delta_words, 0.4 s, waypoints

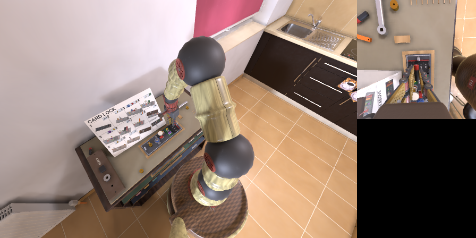R -42 814 486, 0 100 -1, 67 0 -75, 13. Base. Camera 901, 0 84 54, 100 0 0

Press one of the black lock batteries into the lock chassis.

R down 21 tipaway 0 close 4 B500500500
